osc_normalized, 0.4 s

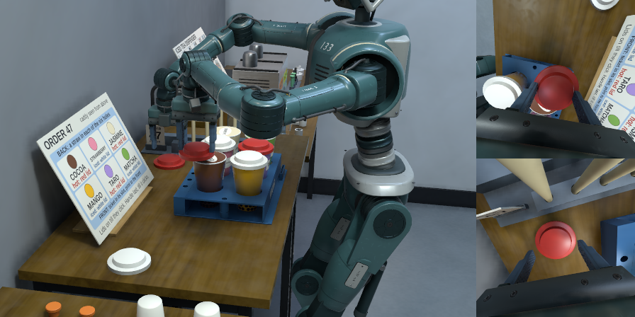R 553 -171 60, 0 -1 -100, -98 17 0, 83. L 442 169 193, 0 0 -100, 98 -18 0, 68. Base. Camera 325 1662 769, 1 -93 -38, -100 -1 1

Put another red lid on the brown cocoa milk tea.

[0.000, 0.000, 0.000, 0.000, 0.000, 0.000, -0.50, -0.122, -0.107, -0.042, 0.000, 0.000, 0.000, -0.20, 0.000, 0.000, 0.000]
